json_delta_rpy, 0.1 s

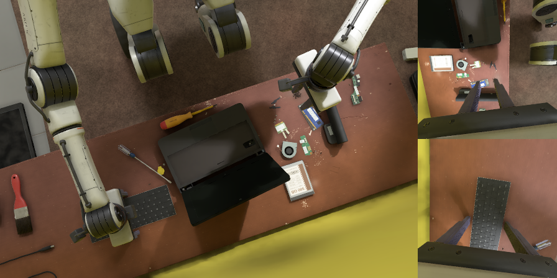R 589 -321 432, 0 0 -100, -100 0 0, 100. L 451 211 552, 0 0 -100, -99 -10 0, 39. Camera 610 -95 1523, -14 5 -99, 32 95 0

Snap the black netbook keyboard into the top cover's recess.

{"right": {"grip": 0.74}}
